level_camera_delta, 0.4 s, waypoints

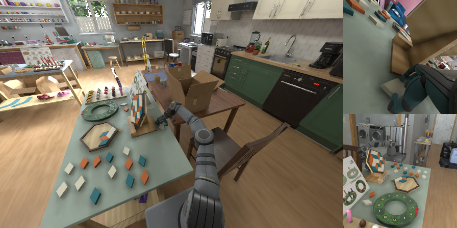R -75 630 629, 0 100 0, -99 0 13, 21, tips 14 15 91, 14 61 92, 5 37 59. Base. Camera 1449, 0 63 78, 100 0 0

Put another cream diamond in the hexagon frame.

R506447457500523501485t500502499i501495499m500500497 B500500500
